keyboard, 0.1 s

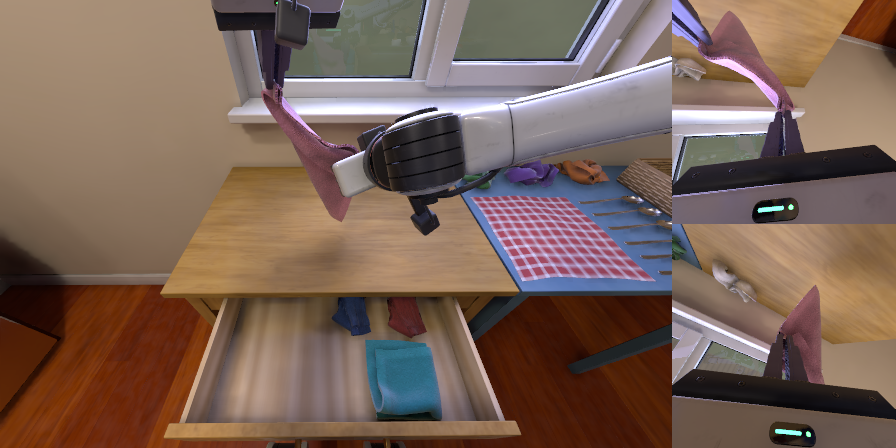R 45 245 401, -12 55 83, -92 25 -30, 6. L -99 96 423, -28 70 66, -92 -2 -38, 5. Base. Head 0 45. Camera 1285, 0 71 71, 100 0 0

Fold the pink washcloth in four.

R> d9 r8 s5 k1 q2 l1 x6 L> a2 f4 s7 k1 e2
